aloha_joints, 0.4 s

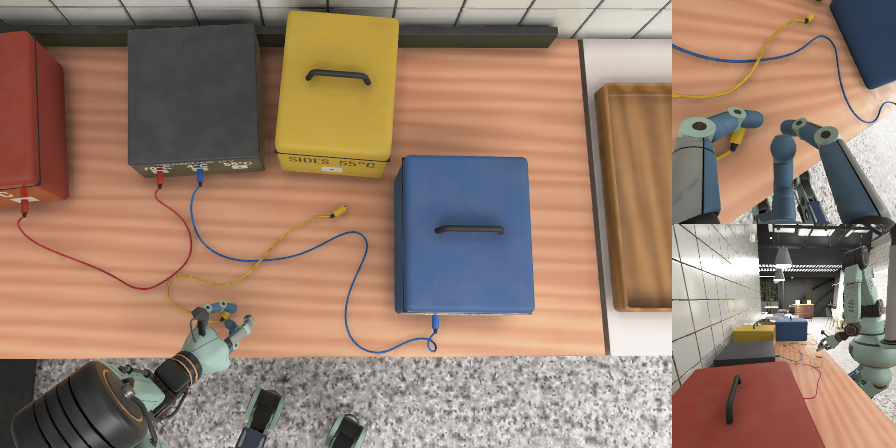R joints -62 38 142 82 -55 91, 275 194 46, 69 -28 -66, -33 -94 4, 23, tips 0 -34 139, 4 2 144, 18 -11 96. Torso joints 280. Base. Camera 325 40 1192, 17 6 -98, 41 -91 2
[-1.091, 0.667, 2.483, 1.428, -0.968, 1.581, 0.16, 0.000, -0.034, 0.139, 0.004, 0.002, 0.144, 0.018, -0.011, 0.096, 0.280, 0.000, 0.000, 0.000]

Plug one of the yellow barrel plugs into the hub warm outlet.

[-1.086, 0.666, 2.486, 1.422, -0.967, 1.584, 0.16, 0.000, -0.034, 0.139, 0.004, 0.002, 0.144, 0.018, -0.011, 0.095, 0.280, -0.019, 0.036, 0.000]
